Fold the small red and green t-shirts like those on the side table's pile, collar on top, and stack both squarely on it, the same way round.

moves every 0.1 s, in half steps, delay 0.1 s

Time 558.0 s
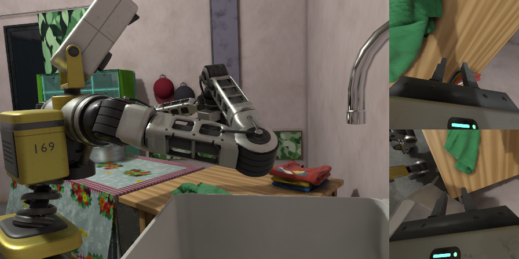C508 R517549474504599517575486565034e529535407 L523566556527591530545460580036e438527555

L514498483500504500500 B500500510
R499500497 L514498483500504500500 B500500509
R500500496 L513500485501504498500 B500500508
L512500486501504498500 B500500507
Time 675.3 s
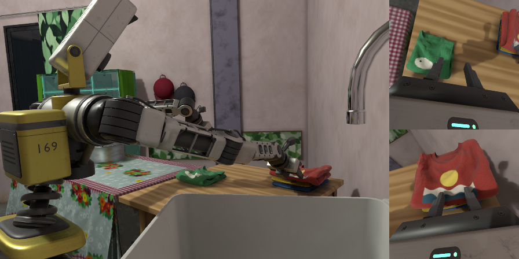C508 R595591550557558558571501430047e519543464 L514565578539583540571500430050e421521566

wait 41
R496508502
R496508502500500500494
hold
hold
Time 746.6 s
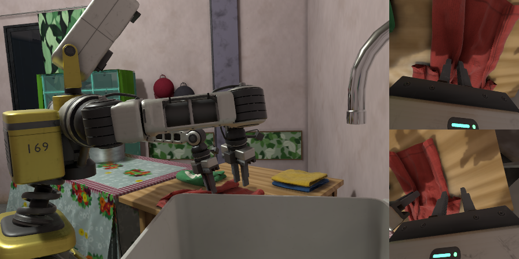C508 R535581503511598519556510418031e527514422 L513600537523597493556480419016e432542566

R500500500500500500497 L508502491
L507500488
L506498490
L503490495
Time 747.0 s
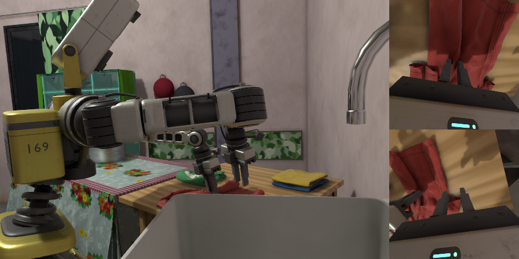C508 R535581503511598519556510418028e527514422 L514600535523597492556480419016e434542564

L501478498
L499464502
L495454504
L495452504
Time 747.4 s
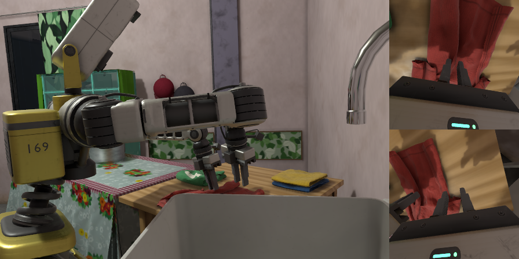C508 R535581503511598519556510418028e527514422 L514594535523597493556480419016e434540565

L494458506500500500505
R498502503498500499500 L488468509503500499500
R495502509496500500500 L479476516504500500504
R489504515496500500500 L467478525505500499500
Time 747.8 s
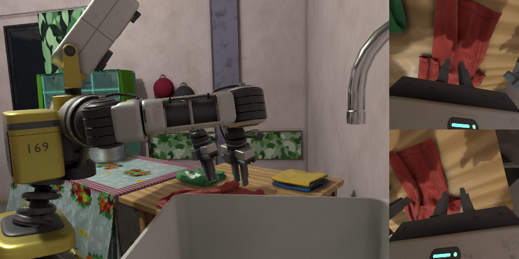C508 R535581503511598518556509418028e527514422 L512586536524597494556481419025e433536567

R485508522496500500500e495494532 L459478532505500499505e460480530
R483510525494500499500 L450480538507500500500
R481510528 L444482541507500500504
R480512530496500500500 L441484542504500500500
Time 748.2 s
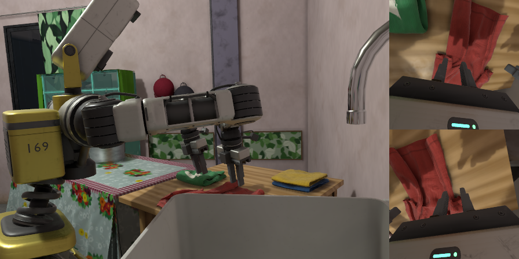C508 R532583508511598514556505417028e526513429 L503582544525597499555485418034e425533573

R480514530496500500500 L444484541504498500505
R483514529495500497500 L449488537507498500500
R486516524495500497500 L453490533507500500505
R489516519496500500500 L463492525505500499500
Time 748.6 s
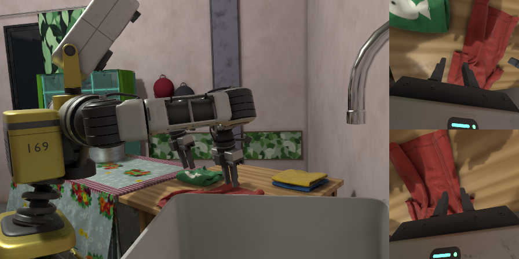C508 R528586514512599511556502417028e524514438 L491578552526597503556488418044e412531578

R492518514496500500500 L472496516504500500500
R496518507 L483498506
R500520504 L490500501
R503522502 L493502500
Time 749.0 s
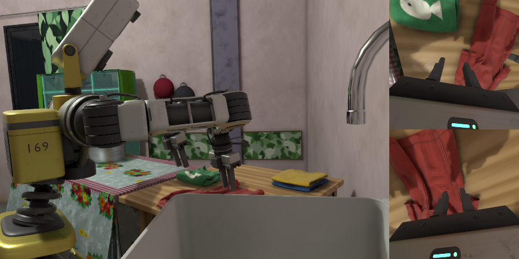C508 R527590517513599508556499417028e523516443 L485577555526596506556490418044e405530580

R501526503 L493504500
R499530502 L494506499
R499532502 L494508499
R500534500 L494510499
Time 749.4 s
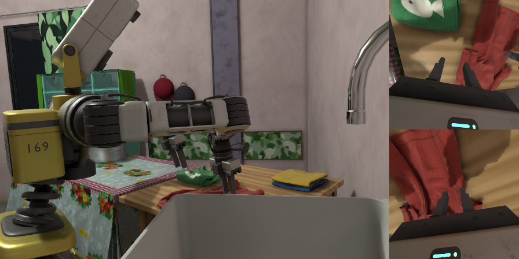C508 R527596517513599508556500417028e522520444 L484578555526597506556490418044e404530581

R500532500 L497510498
R500520500
hold
L500500500
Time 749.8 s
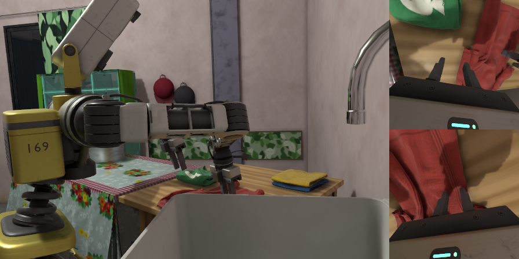C508 R527601517513599508556500417028e522523445 L483580555526597506556490418044e403531581

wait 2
R503500499
R504502498
R502504497
R502504497
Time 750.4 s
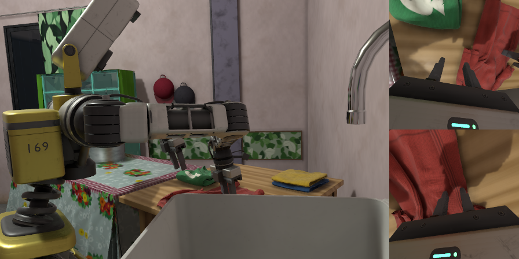C508 R527602517513599508556500417028e522523445 L483580555525597506556490418044e403531581

R502502497
R502500497500500500496
R502500497
R502500497500500500490
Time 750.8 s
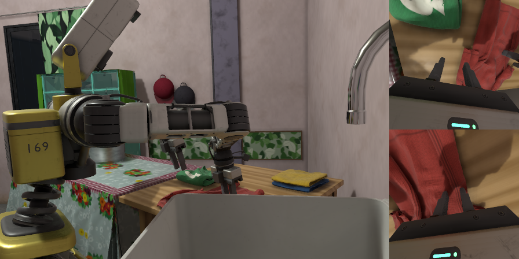C508 R528602516513599508556500417024e522523444 L483580555526597506556490418044e403531581

R502500497
R503500495500500500496
R503500495
R505500496
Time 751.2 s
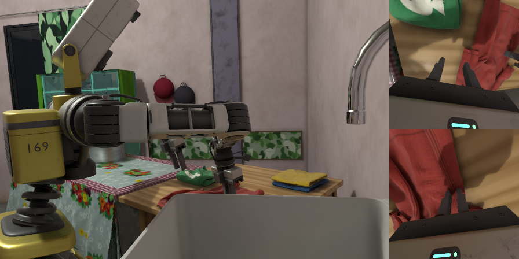C508 R528602515513599508556500417014e522523443 L483580555526597506556490418044e403531581

R505500496
hold
hold
R500500500500500500493
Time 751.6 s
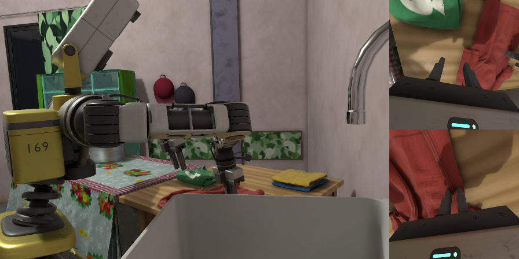C508 R529602515513599508556500417014e523523442 L483580555526597506556490418044e403531581

R500500500500500500493
R500500500500500500495
hold
hold
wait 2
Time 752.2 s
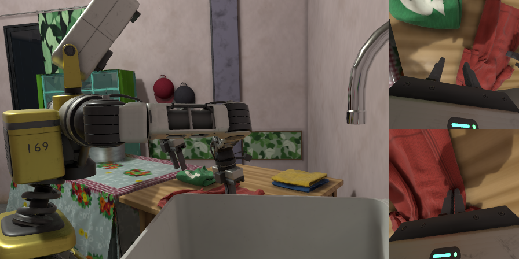C508 R529602515513599508556500417005e523523442 L483580555526597506556490418044e403531581

hold
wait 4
R500490500500500500510
R501482503500500500509
R502480504
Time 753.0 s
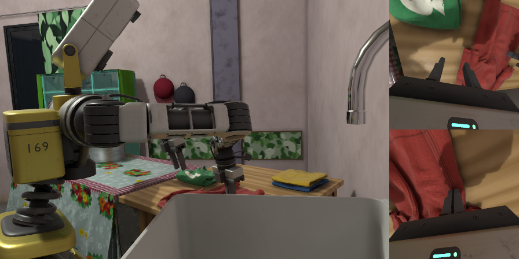C508 R529601515513599508556500417010e523523442 L483580555525597506556490418044e403531581

R502484504
R504486505500500500503
R504488505500500500510
R505492507
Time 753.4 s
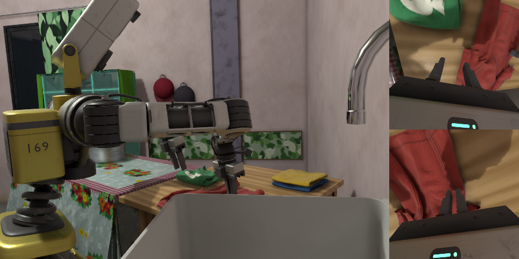C508 R530597516513599508556500417018e523521442 L483580555526597506556490418044e403531581

R507494508500500500506
R508496509
R507498511500500500507
R506498510
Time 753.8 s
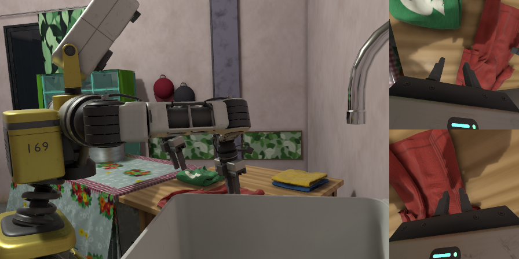C508 R531596518513599508556500417031e522521444 L483580555525597506556490418044e403531581

R505498507
R505502503
R502504501
R500508500
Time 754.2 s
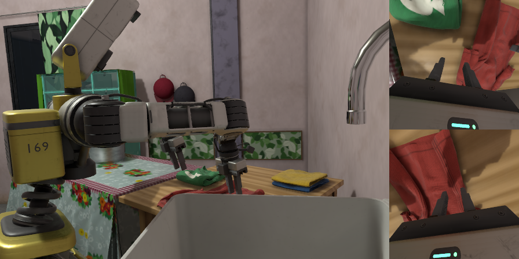C508 R532596519513599508556500417031e522521445 L483580555526597506556490418044e403531581

R502512501
R502516501
R500520500
R500522500
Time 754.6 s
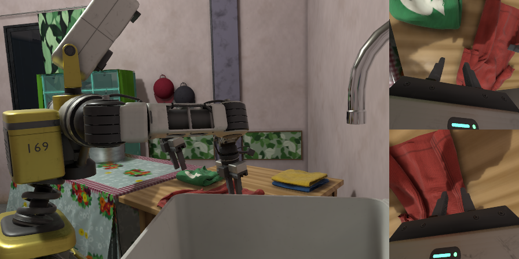C508 R532599519513599508556500417031e521523446 L483580555526597506556490418044e403531581

R500520500
R500512500
R500506500
hold
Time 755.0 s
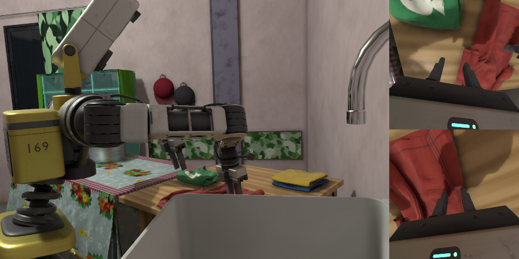C508 R532602519513599508556500417031e521525446 L483580555526597506556490418044e403531581

hold
hold
R500502500
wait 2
R501502498
R502502497500500500496
R504502498
R504502498500500500493
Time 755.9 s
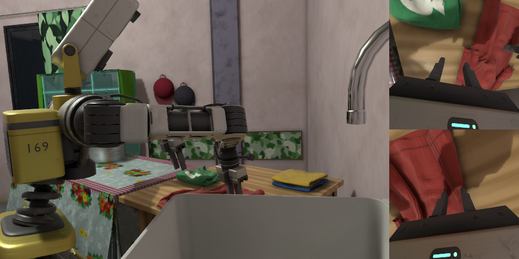C508 R532603519513599508556500417029e521525446 L483580555526597506556490418044e403531581

R502502497
R503502495500500500496
hold
R502502497500500500496
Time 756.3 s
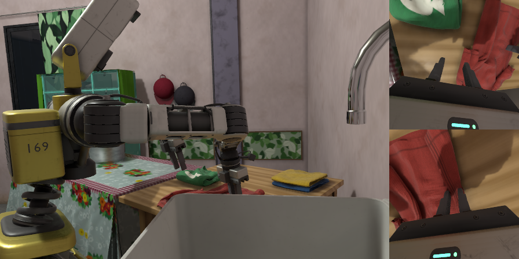C508 R533603518513599508556500417018e521525446 L483580555526597506556490418044e403531581

R504502493
R505502491
hold
hold
